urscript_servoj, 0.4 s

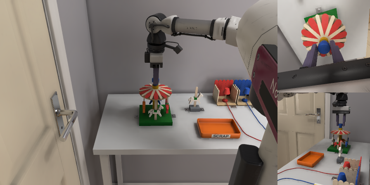R joints -6 113 -100 70 -66 89 153, 699 408 983, 0 0 -100, -98 -19 0, 32. Torso joints 583. Camera -132 267 1383, 85 22 -48, 24 -97 -2
servoj([-0.1086, 1.9656, -1.7382, 1.2192, -1.1456, 1.5574, 2.6742])
rq_move(182)
set_torso([0.583])

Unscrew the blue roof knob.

rq_move(214)
